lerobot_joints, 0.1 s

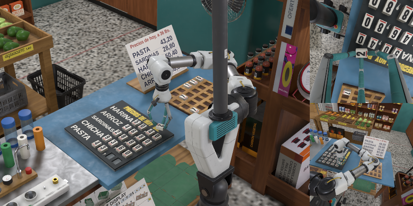R joints 92 41 -79 117 -90 99 -95, 421 -91 59, -1 -1 -100, 99 -16 -1, 26, tips 0 -25 199, 22 14 200, -6 3 199. Torso joints 254. Base. Camera -830 1106 1383, 60 -56 -57, -67 -74 1
{"j1.pos": 91.7, "j2.pos": 41.4, "j3.pos": -78.7, "j4.pos": 117.5, "j5.pos": -90.0, "j6.pos": 99.4, "j7.pos": -95.4, "grip.pos": 15, "thumb_x.pos": 0.0, "thumb_y.pos": -25.4, "thumb_z.pos": 198.5, "index_x.pos": 22.1, "index_y.pos": 14.4, "index_z.pos": 200.0, "middle_x.pos": -6.0, "middle_y.pos": 3.2, "middle_z.pos": 199.5, "t1.pos": 254.3, "forward.pos": 0.0, "left.pos": 0.0, "turn_left.pos": 0.0}

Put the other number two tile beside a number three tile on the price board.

{"j1.pos": 92.4, "j2.pos": 27.5, "j3.pos": -79.8, "j4.pos": 109.8, "j5.pos": -91.4, "j6.pos": 99.2, "j7.pos": -109.8, "grip.pos": 6, "thumb_x.pos": 0.0, "thumb_y.pos": -14.4, "thumb_z.pos": 195.6, "index_x.pos": 10.5, "index_y.pos": -0.2, "index_z.pos": 195.0, "middle_x.pos": -4.7, "middle_y.pos": 2.3, "middle_z.pos": 199.2, "t1.pos": 254.3, "forward.pos": 0.0, "left.pos": -0.1, "turn_left.pos": 0.0}
